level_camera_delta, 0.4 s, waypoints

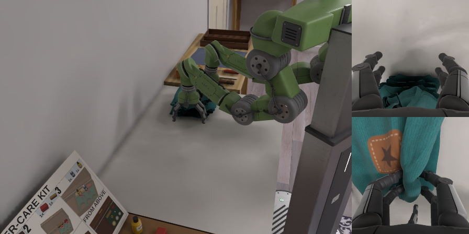R 100 836 1355, -16 99 3, 97 17 -18, 22, tips 19 -19 146, 18 19 145, -18 14 146, -18 -17 145. L 18 860 1228, 0 100 0, -98 0 19, 121, tips 18 69 147, 18 -68 147, -18 -68 147, -18 68 147. Base. Camera 916, -3 57 82, 100 5 0

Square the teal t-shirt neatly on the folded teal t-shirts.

R500502501501501503478t500514495i500482493m500482492r500518493 L500500500500500500499t500499500i500500500m500500500r500500500 B500500500
